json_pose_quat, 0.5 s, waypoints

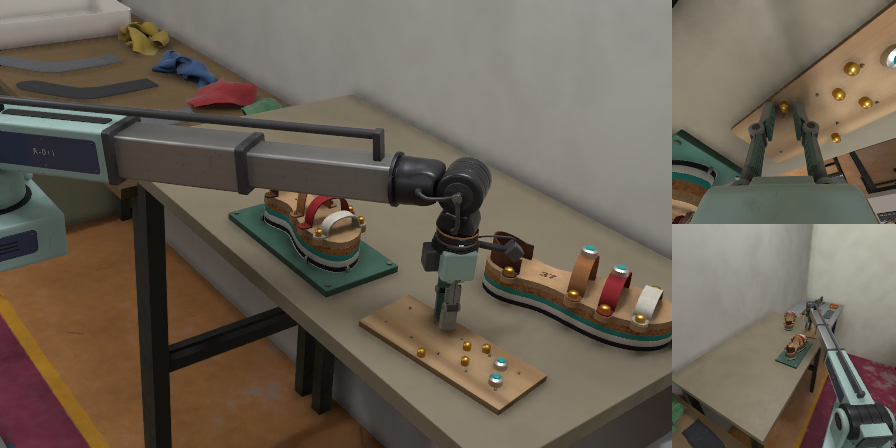R 526 -747 29, 1 0 -100, -50 -87 -1, 24. Base. Camera -331 -1505 795, 56 68 -48, 80 -60 7
{"arm": {"position": [0.526, -0.747, 0.029], "rotation": [0.002, -0.966, 0.258, -0.004], "gripper": 0.024}, "base": [0.000, 0.000, 0.000]}

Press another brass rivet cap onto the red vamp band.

{"arm": {"position": [0.524, -0.746, 0.035], "rotation": [-0.001, -0.966, 0.258, 0.001], "gripper": 0.000}}
